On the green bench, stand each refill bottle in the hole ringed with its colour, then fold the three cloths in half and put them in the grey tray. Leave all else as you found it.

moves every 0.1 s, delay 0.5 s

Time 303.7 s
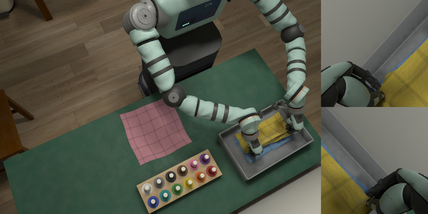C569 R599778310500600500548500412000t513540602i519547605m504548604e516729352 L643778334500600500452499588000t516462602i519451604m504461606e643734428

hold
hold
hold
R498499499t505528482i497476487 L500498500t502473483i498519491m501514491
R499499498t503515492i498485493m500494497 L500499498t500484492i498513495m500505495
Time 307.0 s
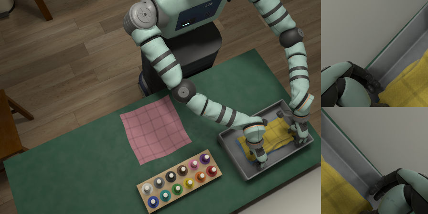C569 R602778302500600500548500412030t513518605i517561605m503561605e524724355 L647778326500600500452500588030t512482605i518440605m504440605e640732421

hold
R498497501 L499497501
R498498501
hold
Lt500496500i500503500m500503500
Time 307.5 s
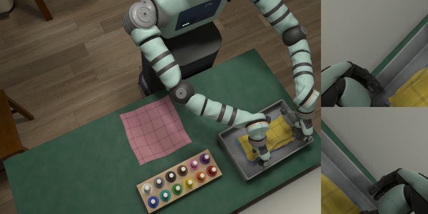C569 R602769302500600500548500412030t513518605i517561605m503561605e522722353 L647769326500600500452500588030t512482605i518440605m504440605e641729421

L498502502t501495499i500503499m500501499
L496507503t502482495i499511497m500506498
L495512503t500498500i500502500m500501500
L495515503t501488496i500508498m500504499
L496514502t499507502i500497501m500500501
L497511502t500497500i500502500m500502500
L498509501t499508502i500495501m500499501
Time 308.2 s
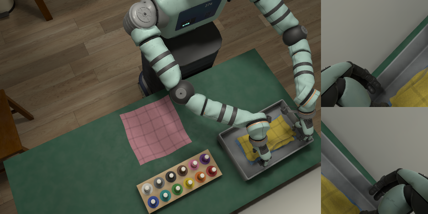C569 R602769302500600500548500412030t513518605i517561605m503561605e522722353 L647769326500600500452500588025t513479604i518442605m504441605e642729422

L498508501i500497501
L499508501499499500500
L499507501t500503501
hold
hold
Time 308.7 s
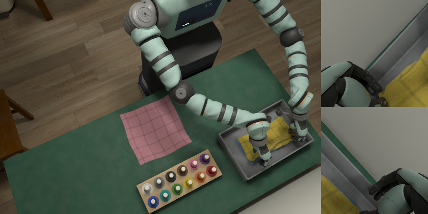C569 R602769302500600500548500412030t513518605i517561605m503561605e522722353 L645777327500600500452500588014t513472603i518447604m504444605e640733423

hold
L499500500
L500501500t500496500i500502500m500502500
Lt500494500i500505500m500505500
L499499500
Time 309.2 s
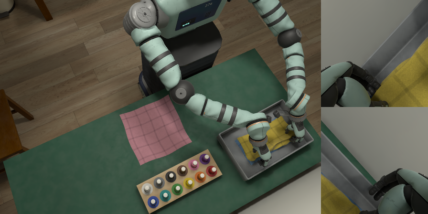C569 R602769302500600500548500412030t513518605i517561605m503561605e522722353 L645781327500600500451500587021t513478604i518444605m504444605e639735423

Lt500495500i500505500m500505500
Lt500495500i500505500m500505500
Lt500495500i500505500m500505500
Lt500495500i500505500m500505500
Lt500495500i500506500m500505500
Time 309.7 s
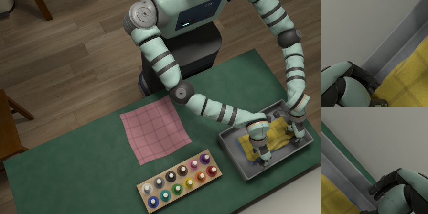C569 R602769302500600500548500412030t513518605i517561605m503561605e522722353 L645782327500600500451500587015t513474605i518447605m504447605e639735423

Lt500495500i500506500m500505500
Lt500494500i500507499m500505500
Lt500492499i500507498m500506500
Lt500494498i500505498m500502499
Lt501486496i499510497m500505498
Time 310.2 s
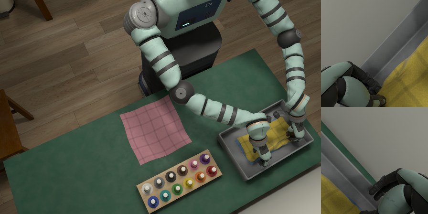C569 R602769302500600500548500412030t513518605i517561605m503561605e522722353 L645782327500600500451500587001t513467605i518454606m504454605e639735422

Lt502479493i498513494m501507496
Lt502476492i497514494m501508496
hold
hold
Lt501477492
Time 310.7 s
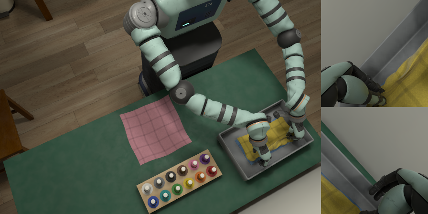C569 R602769302500600500548500412030t513518605i517561605m503561605e522722353 L645782327500600500451500587000t513468606i519457606m503458606e639735422

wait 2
L499495501
L499491500
L499489500
L499489500
L498489499
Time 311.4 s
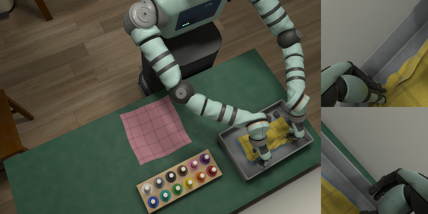C569 R602769302500600500548500412030t513518605i517561605m503561605e522722353 L645782327500600500451500587000t513466606i521459605m504458606e639735422

L498489499
L499489499
L499489498e500492494
L499489498
L499489498
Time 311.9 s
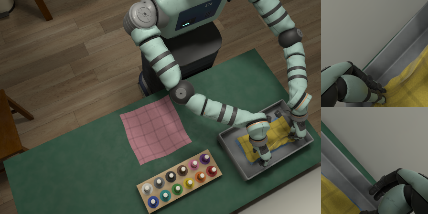C569 R602769302500600500548500412030t513518605i517561605m503561605e522722353 L645778326500600499451500587000t513466606i521459605m504458606e639734422

L499489498
L499491499
L499494500
hold
hold
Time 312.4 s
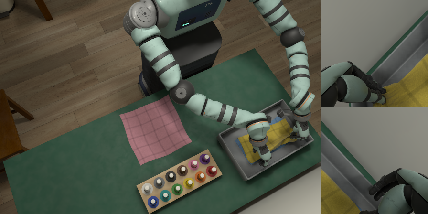C569 R602769302500600500548500412030t513518605i517561605m503561605e522722353 L645773325500600499451500587000t513466606i521459605m504458606e640731421

hold
L500499499
L502500497
L503500496
L503501496
L502502496
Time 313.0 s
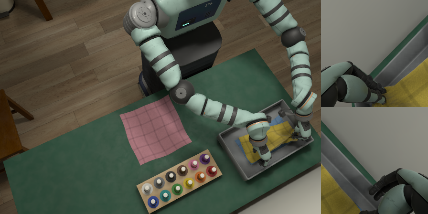C569 R602769302500600500548500412030t513518605i517561605m503561605e522722353 L645771324500600500451500587000t513466606i521459605m504458606e640729420

L502502497
L503502498500500499500
L502502498
L500500499
hold
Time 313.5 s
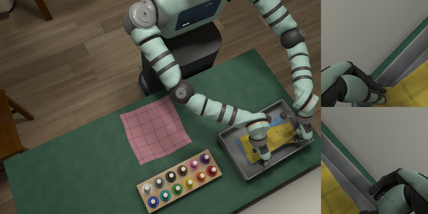C569 R602769302500600500548500412030t513518605i517561605m503561605e522722353 L647772322500600500452500587000t513466606i521459605m504458606e639729418

hold
L497494502
L495491502
L495489503
L494488503
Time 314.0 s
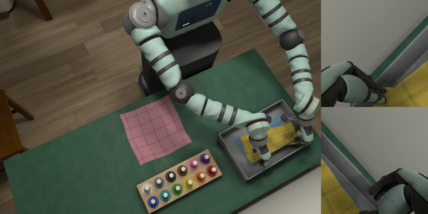C569 R602769302500600500548500412030t513518605i517561605m503561605e522722353 L648774321500600500451500587000t513466606i521459605m504458606e637728416

L494488503
L494488503
L493488503
L493489504
L492490506
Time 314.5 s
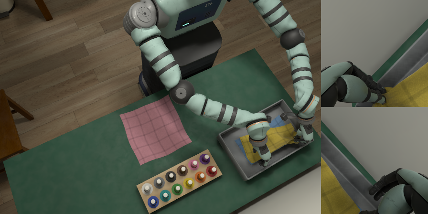C569 R602769302500600500548500412030t513518605i517561605m503561605e522722353 L647771321500600500451501587000t513466606i521459605m504458606e638728417

L492491508
L492492508
L492494509
L492494509
L492494509
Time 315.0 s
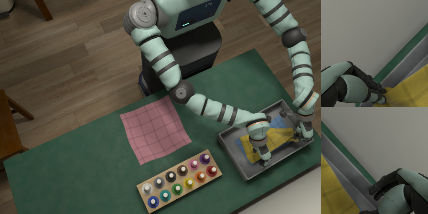C569 R602769302500600500548500412030t513518605i517561605m503561605e522722353 L644765323501600500452501587000t513466606i521459605m504458606e639727418

L493495508
L494495507
hold
L498498502
hold
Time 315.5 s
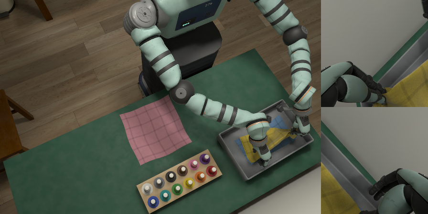C569 R602769302500600500548500412030t513518605i517561605m503561605e522722353 L640762327501600499451501587000t513466606i521459605m504458606e641728421

hold
hold
hold
hold
L496497503
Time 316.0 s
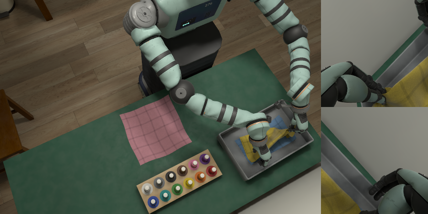C569 R602769302500600500548500412030t513518605i517561605m503561605e522722353 L638761329500600500451501587000t513466606i521459605m504458606e642729422

L493495506
L492494508
L492494509
L492494509
L491494509e503498503
L491495509
L491496510
L492497510
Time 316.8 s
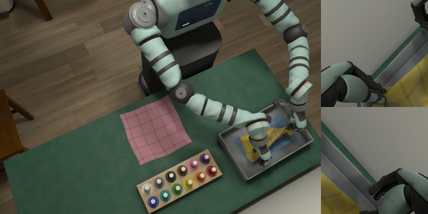C569 R602769302500600500548500412030t513518605i517561605m503561605e522722353 L636760331501600500452501587000t513466606i521459605m504458606e643729423

L492497510
L492497510
L492498510
L492498509
L493498507
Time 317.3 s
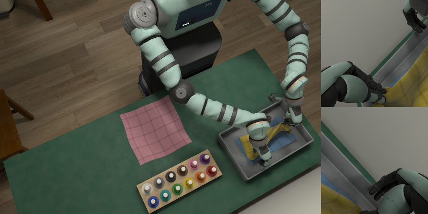C569 R602769302500600500548500412030t513518605i517561605m503561605e522722353 L632758336501600499451501587000t513466606i521459605m504458606e645729426

L495498504
hold
hold
L499498501
hold
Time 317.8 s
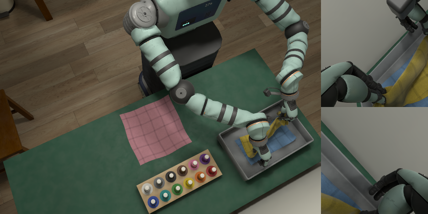C569 R602769302500600500548500412030t513518605i517561605m503561605e522722353 L628758341501600499451501587000t513466606i521459605m504458606e646730429

hold
hold
L501500499
L503502497
L504503496
